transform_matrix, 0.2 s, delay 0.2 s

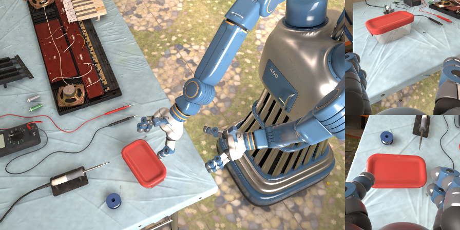R 705 56 162, 70 2 -72, 12 -99 9, 80, tips 0 -52 116, 15 51 118, -15 50 118. L 531 119 80, 87 -38 -31, -41 -91 -1, 115, tips 0 72 116, 15 -71 117, -15 -71 117. Camera 864 555 1080, -23 -51 -83, -91 42 -1
right matrix: 0.706 0.123 0.697 0.705 0.150 -0.988 0.023 0.056 0.692 0.089 -0.716 0.162; gripper: 0.080; thumb: 0.000 -0.052 0.116; index: 0.015 0.051 0.118; middle: -0.015 0.050 0.118
left matrix: 0.281 -0.406 0.870 0.531 -0.138 -0.914 -0.382 0.119 0.950 -0.012 -0.313 0.080; gripper: 0.115; thumb: 0.000 0.072 0.116; index: 0.015 -0.071 0.117; middle: -0.015 -0.071 0.117

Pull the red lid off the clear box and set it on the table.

right matrix: 0.687 0.059 0.724 0.714 0.113 -0.993 -0.026 0.065 0.718 0.099 -0.689 0.163; middle: -0.015 0.051 0.118
left matrix: 0.284 -0.401 0.871 0.534 -0.124 -0.916 -0.381 0.113 0.951 0.000 -0.310 0.076
